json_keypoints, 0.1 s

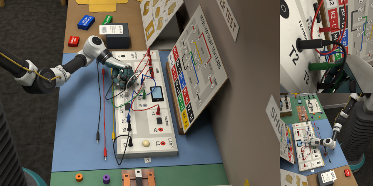R 336 -594 47, -62 -37 -69, 31 -93 22, 0, tips 12 37 106, 19 57 109, 6 44 66, -10 42 57, -22 41 52. Base. Camera -770 -922 1131, 70 17 -69, 27 -96 3
{"arm": {"points": [410.7, -550.3, 130.7, 333.4, -585.1, 45.2, 339.5, -603.6, 49.5], "thumb": [11.7, 37.4, 105.8], "index": [19.4, 57.3, 109.0], "middle": [6.2, 44.2, 65.6], "ring": [-10.3, 42.4, 57.4], "little": [-21.9, 40.7, 52.2]}, "base": [0.0, 0.0, 0.000]}

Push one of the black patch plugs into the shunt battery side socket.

{"arm": {"points": [418.8, -547.7, 134.0, 340.1, -578.6, 47.7, 348.6, -604.2, 53.6], "thumb": [18.3, 29.7, 106.8], "index": [18.1, 63.9, 107.9], "middle": [6.3, 44.6, 71.6], "ring": [-10.3, 40.9, 62.5], "little": [-21.1, 39.1, 56.7]}}
